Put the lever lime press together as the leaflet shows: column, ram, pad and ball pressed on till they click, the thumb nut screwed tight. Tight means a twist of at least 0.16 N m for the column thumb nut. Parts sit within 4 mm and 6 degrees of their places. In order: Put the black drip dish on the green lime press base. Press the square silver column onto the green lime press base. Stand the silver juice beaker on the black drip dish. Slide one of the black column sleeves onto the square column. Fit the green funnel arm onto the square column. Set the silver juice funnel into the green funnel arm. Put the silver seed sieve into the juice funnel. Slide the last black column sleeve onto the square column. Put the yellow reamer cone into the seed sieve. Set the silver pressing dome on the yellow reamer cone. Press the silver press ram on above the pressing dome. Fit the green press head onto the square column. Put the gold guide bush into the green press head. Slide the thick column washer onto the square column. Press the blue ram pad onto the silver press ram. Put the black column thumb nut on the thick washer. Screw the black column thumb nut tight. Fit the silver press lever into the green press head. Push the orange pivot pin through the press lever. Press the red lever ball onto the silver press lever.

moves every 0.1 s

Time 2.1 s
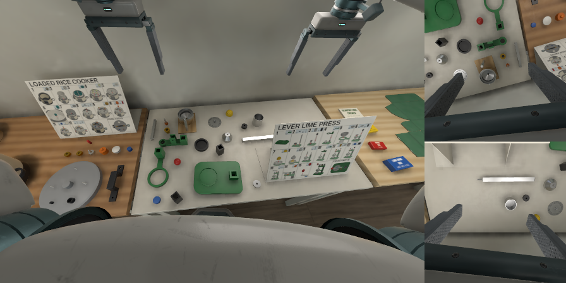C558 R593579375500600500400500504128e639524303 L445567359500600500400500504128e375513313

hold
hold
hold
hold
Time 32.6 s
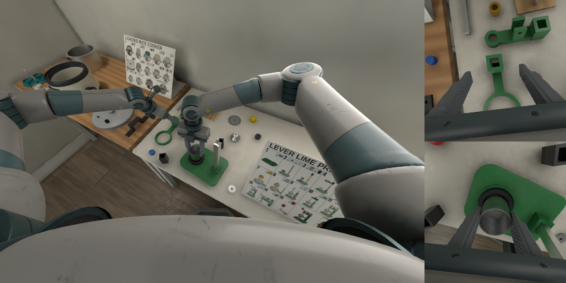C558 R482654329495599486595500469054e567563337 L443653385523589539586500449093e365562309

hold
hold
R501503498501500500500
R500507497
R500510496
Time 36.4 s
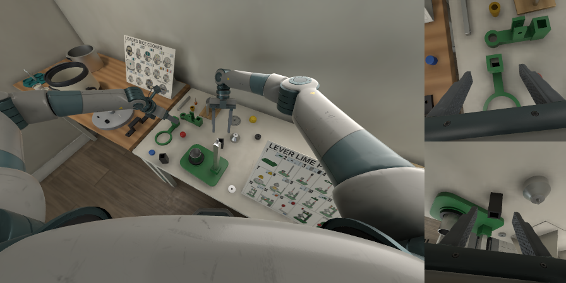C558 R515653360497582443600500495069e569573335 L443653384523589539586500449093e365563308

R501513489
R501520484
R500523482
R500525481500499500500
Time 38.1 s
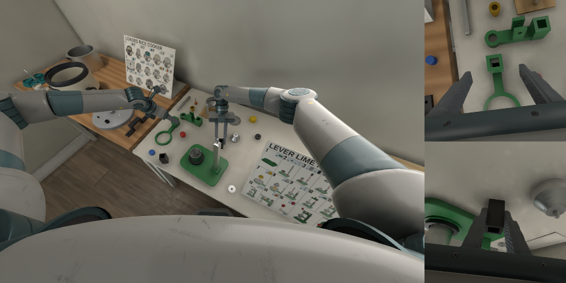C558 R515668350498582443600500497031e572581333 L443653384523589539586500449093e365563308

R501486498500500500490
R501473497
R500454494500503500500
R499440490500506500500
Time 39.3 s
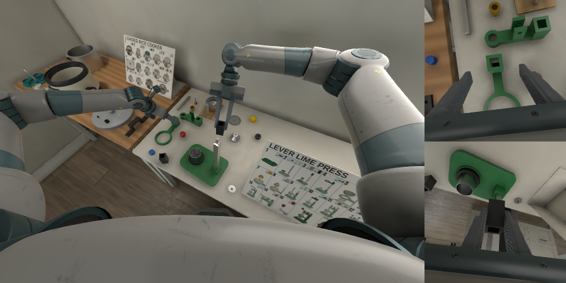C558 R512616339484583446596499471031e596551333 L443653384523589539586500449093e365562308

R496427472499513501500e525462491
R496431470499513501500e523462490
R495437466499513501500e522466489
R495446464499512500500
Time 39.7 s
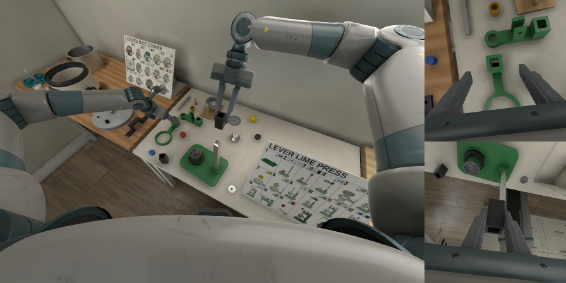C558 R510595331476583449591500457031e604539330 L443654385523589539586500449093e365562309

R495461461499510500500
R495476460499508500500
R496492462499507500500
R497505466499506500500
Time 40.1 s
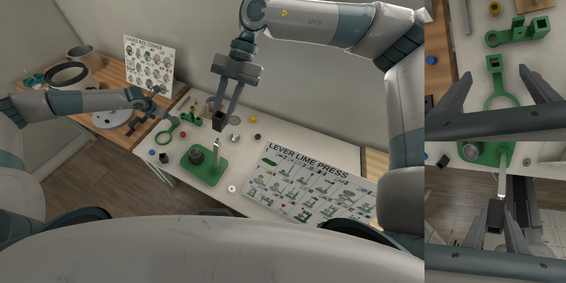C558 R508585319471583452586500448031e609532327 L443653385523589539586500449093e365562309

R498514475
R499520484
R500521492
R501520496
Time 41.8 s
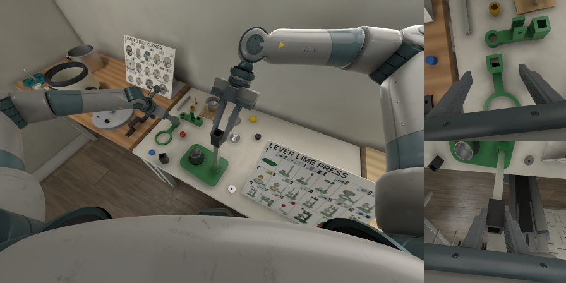C558 R507597313469582452584500446031e611539327 L443653385523589539586500449093e365562309

hold
hold
hold
R501510499 L501499499500500500469
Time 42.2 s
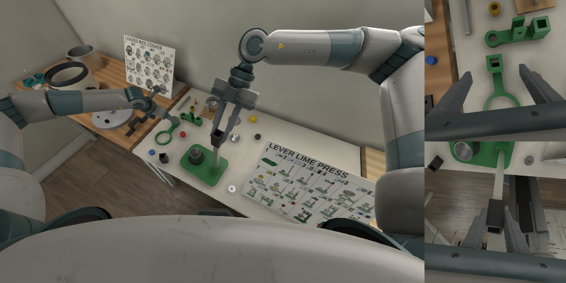C558 R507598313469582452584500446031e611540327 L443653385523589539586500449093e365562309

R501522499
R501537499
R501547499
R501553499
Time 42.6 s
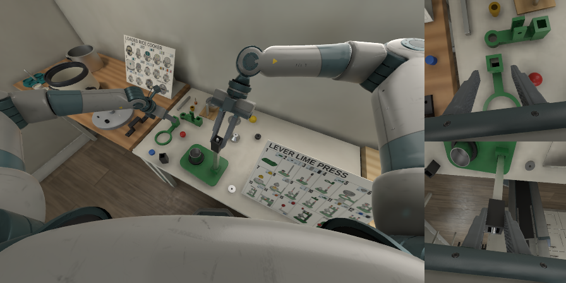C558 R507609313469582452584500446031e611545327 L443653385523589539586500449062e365562309

R501555499
R501556499
R501556499
R501557499
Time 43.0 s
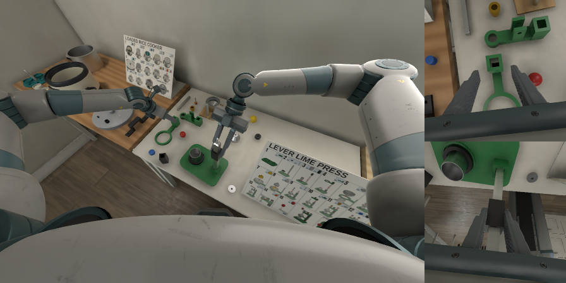C558 R507627313469582452584500446031e610556327 L443653385523589539586500449062e365562309

R501557499 L501500500
R501556499e494531498 L503507503
R501554499 L505516507
R501546499 L507524510
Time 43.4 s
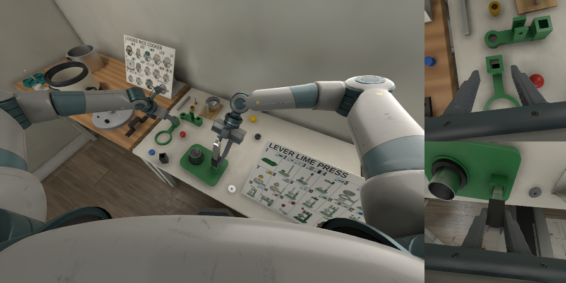C558 R507644313469582452584500446031e609566326 L443656386523589539586500449062e366563310

R501537499 L508528511
R501527499 L509527511
R501518499 L507523510
L505515506
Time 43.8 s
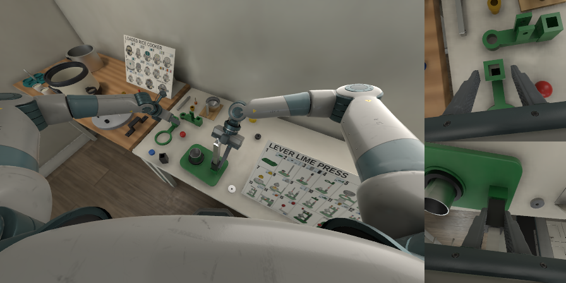C558 R507653313469582452584500446031e607572326 L446664389523589539586500449062e371568313

R501504499 L503507503
hold
hold
hold
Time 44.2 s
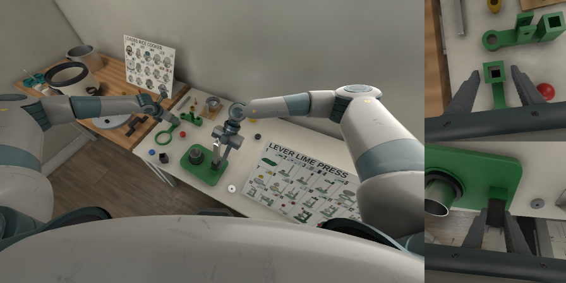C558 R507653313469582452584500446031e607573326 L446666390523589539586500449062e372570314

R501502499501500500514 L501499499500500500460
L501499499500500500460
L500499499500500500460
L500498499500500500465
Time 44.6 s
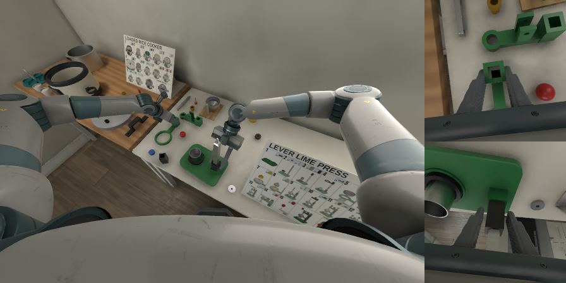C558 R507654313469582453584500446045e607573325 L446666390523589539586500449035e372570313

R502497499 L501497498
R505488504 L502487497
R509478511 L504474495500501500500
R514468521 L512460487500506500500e494478500
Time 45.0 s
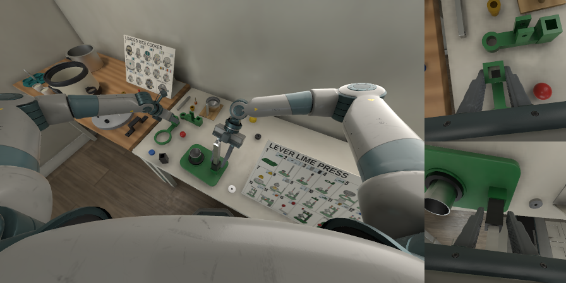C558 R509651315469582453584500446045e608571325 L447662389523589539586500449036e371569313

R517464530500501500500 L520451477500512500500
R520474543503506498500 L528447468500519500500
R522489555507512495500 L532447462500523500500
R522504563510517492500 L534447459499525500500
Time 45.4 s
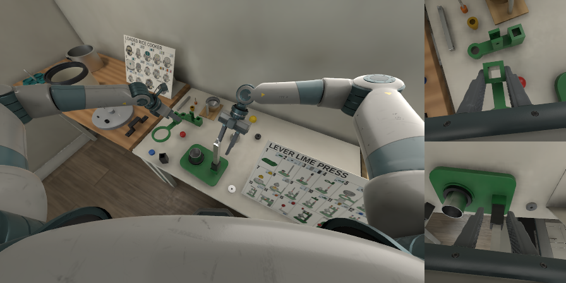C558 R515644329468585458580500440045e612565325 L455647380530589534575500433036e368561312

R522513567511520490500 L535448458499526500500e496472500
R523517568511521489500 L535448458499527500500e500471503
R523518569511522488500 L535449458500527500500e502473504
R524518569511522488500 L535449457500527500500e505475506
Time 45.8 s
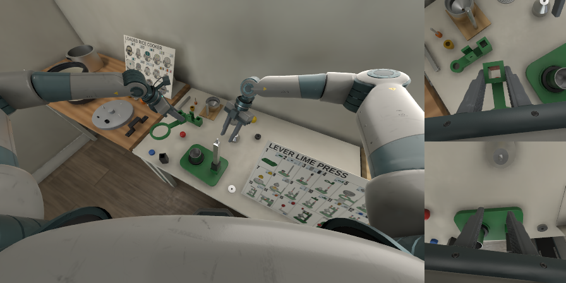C558 R522649350471592475564499423045e612561325 L465631368538589524553500415036e366552312

R524517569511522487500e491496504 L535449457500527500500e506475507
R524517568510522487500e478494511 L535449457500527500500e510475508
R525517567509522486500 L535449457500527500500e512475511
R525517567508522485500 L535449456500527500500e514474512
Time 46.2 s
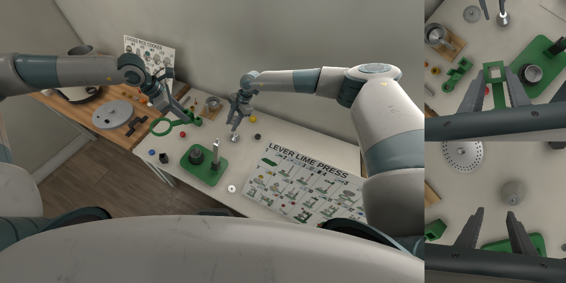C558 R528654369479597488547499412045e607559328 L474618356543589514531501405036e368544313

R525517566507521485500 L534449456499527500500
R524516563506521485500 L534450455499527500500
R523514557505519486500 L535450455500526500500
R518511545504515488500 L535451455500526500500
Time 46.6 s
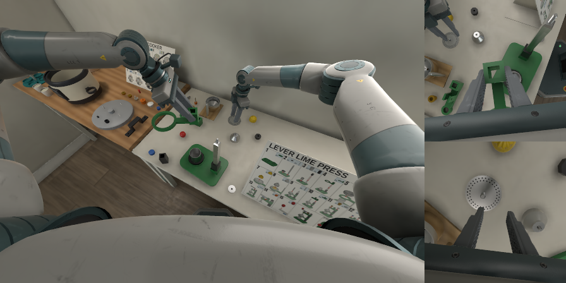C558 R536659389493600497525499403045e595560333 L485602343545589501503500400036e373536317

R513508533503511491500 L535452454500526500500
R508504519 L535454454500527500500
R504502509502504497500 L535456454500526500500e536477521
L534460455500525500500e537477520
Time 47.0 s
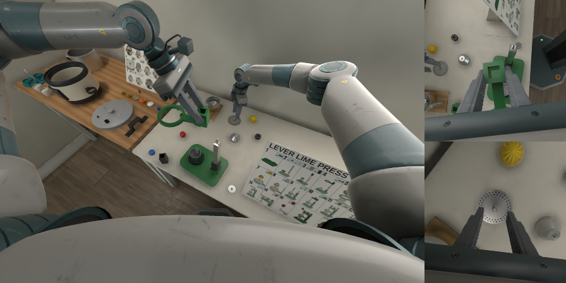C558 R539661398500600499516499401045e587561335 L495588329544589489474500403036e382529323

L533467457500523500500e539481520
L530483460499522500500e536492520
L525500465499519500500e533502519
L518516475499514500500e525512516
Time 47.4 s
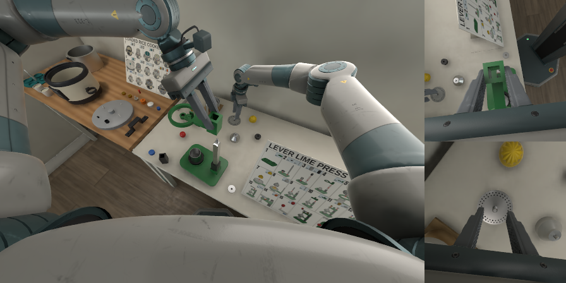C558 R539662398501600500515500401045e586562335 L505582316539589477450500413036e393524329

L510526484500508500500e515516511
L505528492
L502525495
L501516498
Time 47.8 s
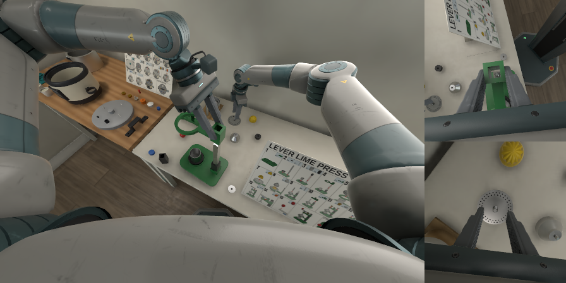C558 R539662398501600500515500401045e586562335 L507590313538589475446500416036e397529332

hold
L500502499
hold
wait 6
L500502498
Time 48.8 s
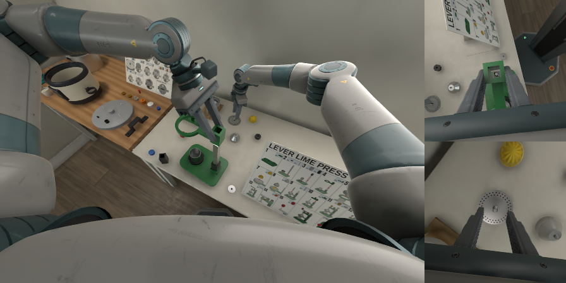C558 R539662398501600500515500401045e586562335 L507592313538589475446500416036e397530332

L500506498
L500508497501501501500
L500508498
L500507498
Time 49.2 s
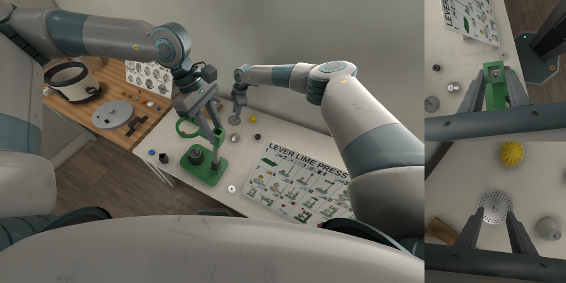C558 R539662398501600500515500401045e587562335 L507594312538589476445500416036e398531333

L500506499500500500500
L500504499
hold
hold
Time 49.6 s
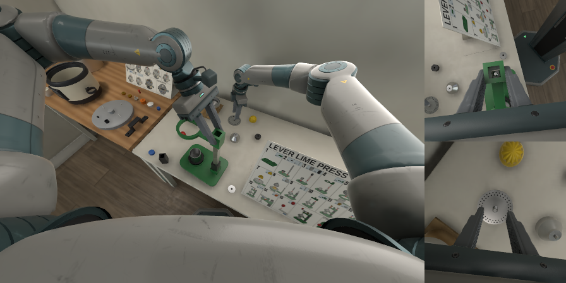C558 R539662398501600500515500401045e586562335 L507596312538589475445500416036e397533333

hold
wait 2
L500510499
L500523499
L500539499e501525503
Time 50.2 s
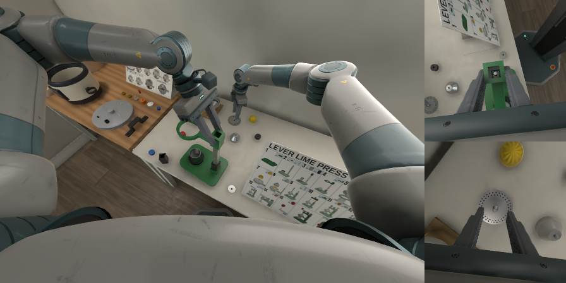C558 R539662398501600500515500401045e586562335 L507599313538589475445500416036e397535333

L500550499e502531504
L500555499e502535503
Re497503500 L500558499e503537503
L500559499e504540501
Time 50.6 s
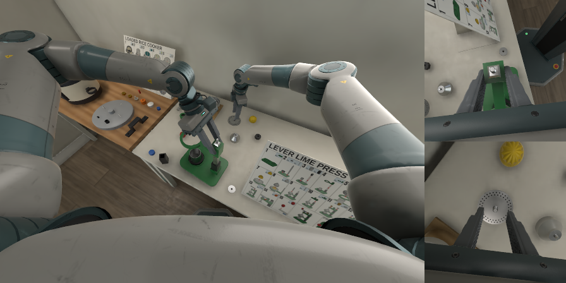C558 R539662398501600500515500401045e587562335 L507615313538589475445500416036e398545334

L501557499e504537501
R500498499 L500550499
L500542499
L500529499
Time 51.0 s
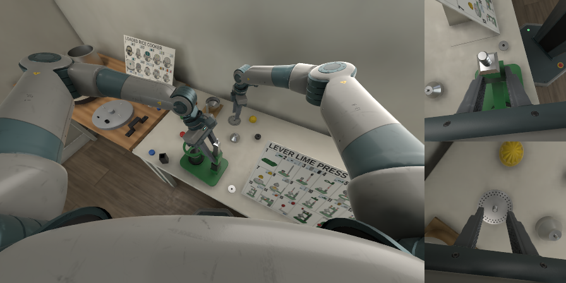C558 R539662398501600500515500401045e586562335 L507633313538589475445500416036e399556334

L500519499
hold
L501504498
hold
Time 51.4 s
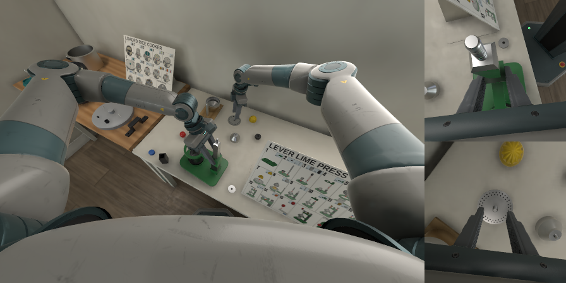C558 R539662398501600500515500401045e587562335 L507637313538589475445500416036e399559334

hold
hold
L501501499500500500540
L501501499500500500540
L501501499500500500540
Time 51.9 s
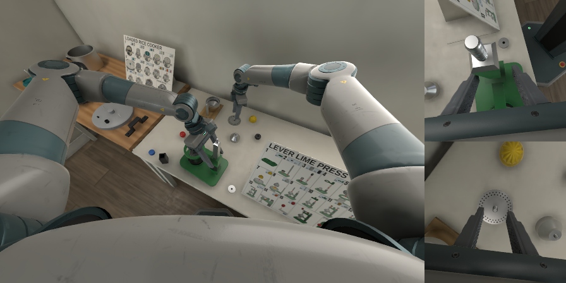C558 R539662398501600500515500401045e586562335 L507638313538589475445500416066e399560334

L500499499500500500540
L500499498500500500537
hold
hold
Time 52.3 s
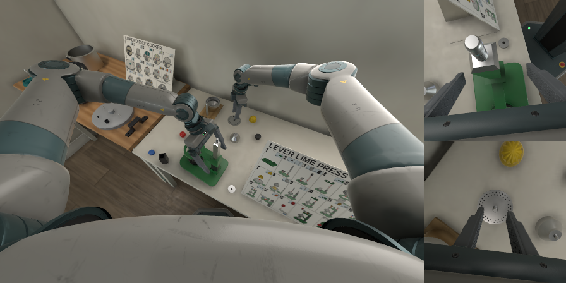C558 R539662398501600500515500401045e586562335 L507638312538589475445500416122e399560334

hold
L498494501
L493484503
L488471509
L483460514
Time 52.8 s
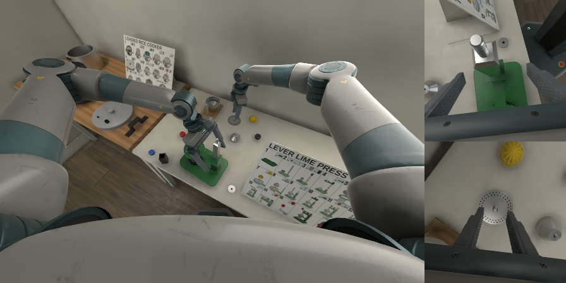C558 R539662398501600500515500401045e586562335 L506634314538589475445500416122e397557333

L484459526500496500500e480472492
L488467541500490500500e485476493
L494478556500483500500
L499487565500478500500
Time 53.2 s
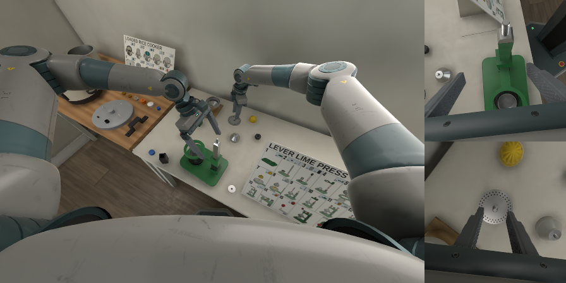C558 R539662398501600500515500401045e587562335 L502624322539589478450500413122e392549331

L501493569500475500500
L501498569500474500500
L501501569501474500500e508499504
L501505569501474501500e509501505
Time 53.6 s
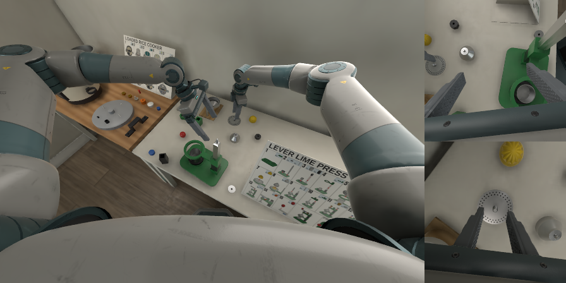C558 R539662398501600500515500401045e586562335 L502622344544589488474499403122e392549331

L501508569501474501500e513501507
L501511569501474500500e516506508
L501515568501474500500e518508509
L500517567501474500500e521508510
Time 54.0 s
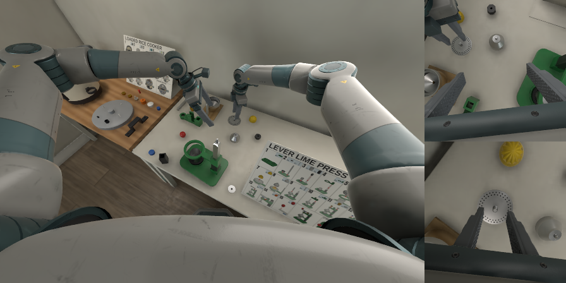C558 R539662398501600500515500401045e587562335 L502625366545589500502499400122e396550333

L500520566501474500500e523512510
L500522565501474500500e525513510
L500526564501474500500
L499529562501473500500
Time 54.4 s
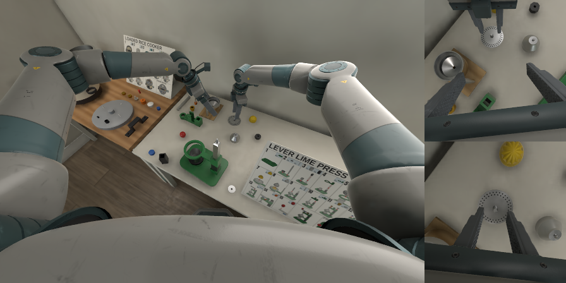C558 R539662398501600500515500401045e587562334 L502631387543589512529499404122e403553336

L499531562501473500500
L499533561501473501500
L499532558502475501500
L499531553502476501500
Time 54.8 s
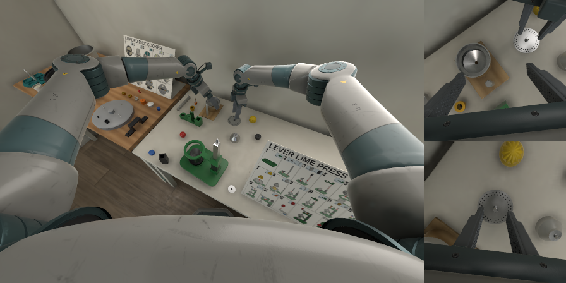C558 R539662398501600500515500401045e586562334 L502643409537590525558499419122e414559339

L499526545502480500500
L500520534501484500500
L500513522501490500500
L500507511501494500500
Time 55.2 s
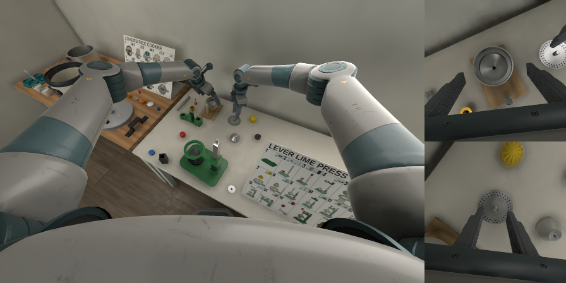C558 R539662398501600500515500401045e586562334 L502650421531589532572499431122e424564340

hold
L500500500
hold
hold
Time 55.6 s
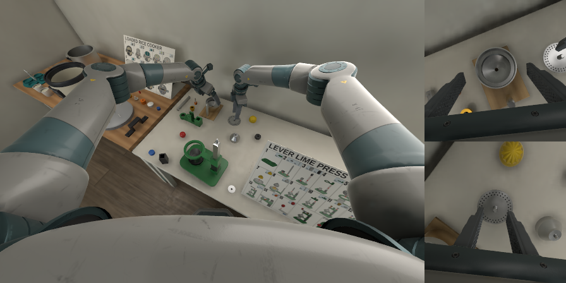C558 R539662398501600500515500401045e586562334 L502651423531589533574500433122e425565341

L503505502
L506512504
L508520507
L510522508
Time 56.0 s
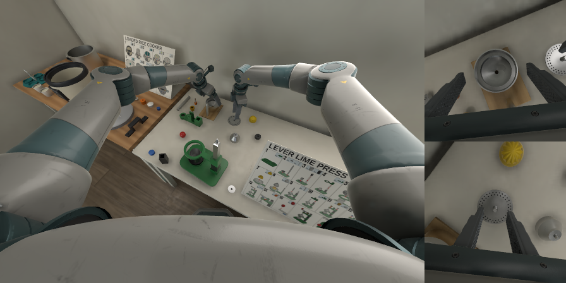C558 R539662398501600500515500401045e586562334 L503654424530589533574500433122e428567341

L509521507
L507517505
L504511503
hold
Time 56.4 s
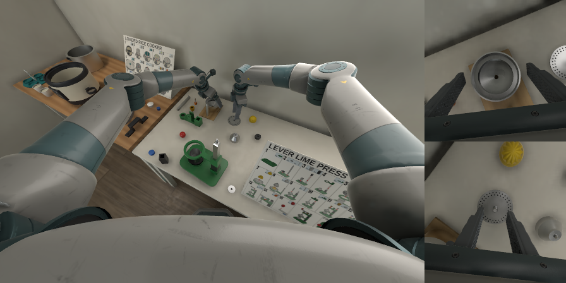C558 R539662398501600500515500401045e586562334 L505660426531589533574500433122e434572340

hold
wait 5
L499498498
hold
hold
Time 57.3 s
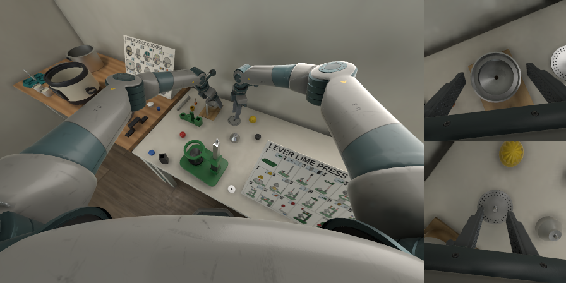C558 R539662398501600500515500401045e586562334 L505661427530589533574500433122e435573340

hold
L500498498500500500469
hold
hold
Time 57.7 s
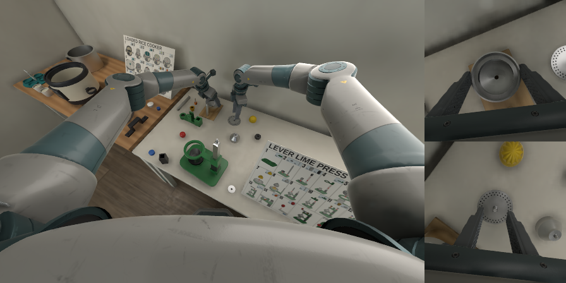C558 R539662398501600500515500401045e586562334 L505661427530589533574500433095e435573340

hold
L500496498
L500487498500500500494
L499474498
L499459498501501500500
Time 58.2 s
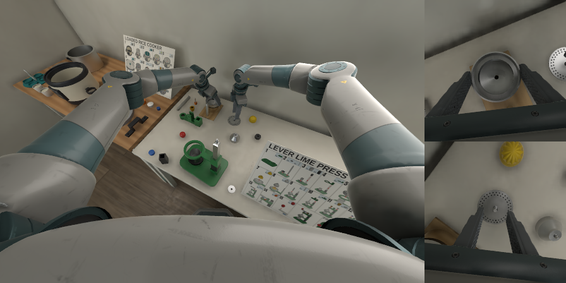C558 R539662398501600500515500401045e586562334 L505657427530589533574500433095e434571340

L499447497500503500500
L499436495500507500500
L499431489500511500500e482462503
L496434476500514500500
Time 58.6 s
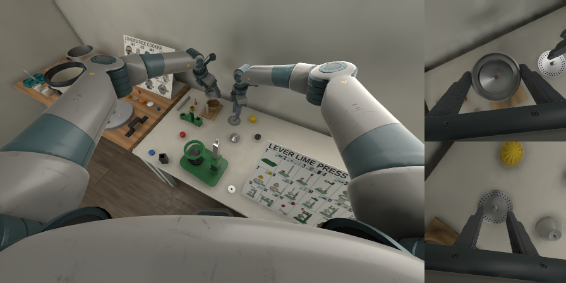C558 R539662398501600500515500401045e586562334 L505638425533589532569500427095e428560342

L493443460500516500500
L488457444500517500500
L486470433499517500500
L484482426499517500500
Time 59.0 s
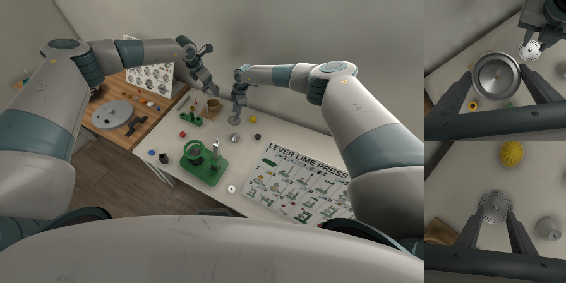C558 R539662398501600500515500401045e587561334 L502625412537589527557501418095e413550339

L484490423499517499500
L484495423499517499500e453496481
L484497422499517499500
L484499422499517500500
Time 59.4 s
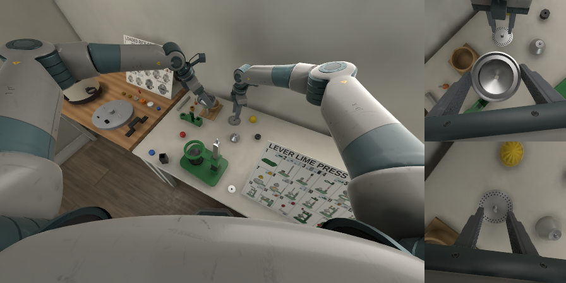C558 R539662398501600500515500401045e587562334 L497623389542589520541501409095e397548333

L484500421499517500500
L483500422499517500500
L483501421499517500500e466500479
L483501422499517500500
